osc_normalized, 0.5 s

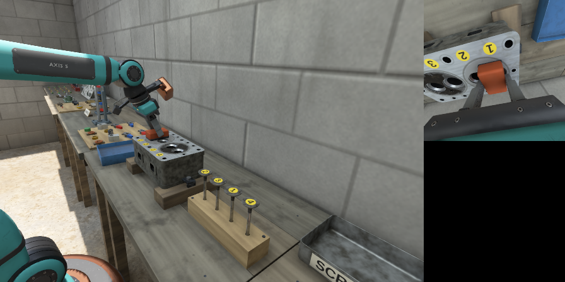R 495 34 967, 40 -3 -92, 8 100 0, 45. Camera 114 -705 1233, 62 70 -35, 76 -66 3

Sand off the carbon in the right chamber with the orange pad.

[-0.059, -0.379, 0.001, 0.000, 0.000, -0.001, 0.36]
